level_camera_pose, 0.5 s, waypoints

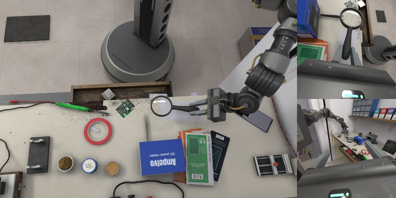R -331 551 605, 85 7 -51, -47 -30 -83, 110. L 226 775 255, -67 74 7, 11 1 99, 24. Camera 849, 7 93 35, 100 -7 0
R417638401585507449453470417110 L556694314433574507511501599024

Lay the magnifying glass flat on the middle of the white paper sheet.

L567706315433574507510500599000
